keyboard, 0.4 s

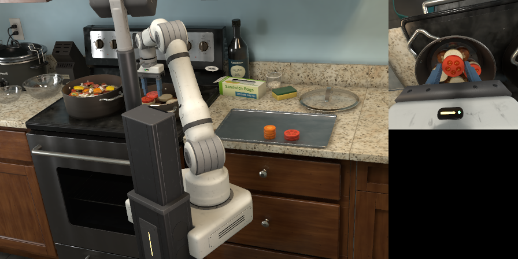R -248 792 2058, 0 100 -1, -91 0 43, 55. Base. Camera 923, -4 43 90, 100 10 0

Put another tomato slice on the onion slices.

> f8 x1
